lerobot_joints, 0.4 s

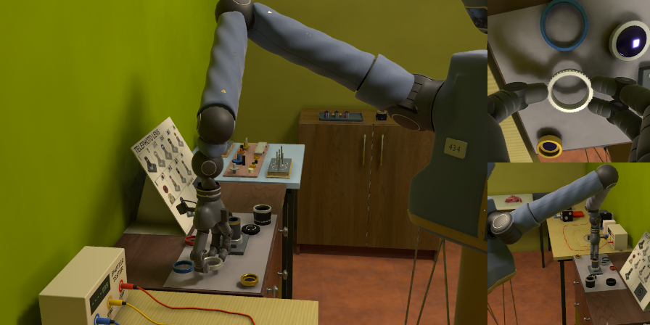R joints -51 137 31 115 -53 14 -60, 689 -366 23, -1 0 -100, -85 -52 0, 49, tips 0 -36 163, 15 35 164, -15 35 164. Torso joints 577. Base. Camera 1376 704 670, -57 -77 -29, -80 60 -1
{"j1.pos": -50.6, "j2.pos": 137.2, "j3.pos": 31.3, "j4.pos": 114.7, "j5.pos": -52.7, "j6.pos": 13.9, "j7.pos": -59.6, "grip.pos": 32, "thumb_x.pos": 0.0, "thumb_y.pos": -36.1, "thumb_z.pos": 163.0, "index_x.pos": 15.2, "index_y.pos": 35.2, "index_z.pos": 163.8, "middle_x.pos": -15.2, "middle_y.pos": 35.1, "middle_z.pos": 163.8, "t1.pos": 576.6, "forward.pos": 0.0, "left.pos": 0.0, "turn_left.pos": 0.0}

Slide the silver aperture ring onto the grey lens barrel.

{"j1.pos": -41.2, "j2.pos": 131.4, "j3.pos": 29.1, "j4.pos": 120.4, "j5.pos": -58.1, "j6.pos": 16.0, "j7.pos": -61.7, "grip.pos": 22, "thumb_x.pos": 0.0, "thumb_y.pos": -32.0, "thumb_z.pos": 160.5, "index_x.pos": 15.2, "index_y.pos": 32.1, "index_z.pos": 162.2, "middle_x.pos": -15.2, "middle_y.pos": 32.1, "middle_z.pos": 161.8, "t1.pos": 577.2, "forward.pos": 0.0, "left.pos": 0.0, "turn_left.pos": 0.0}
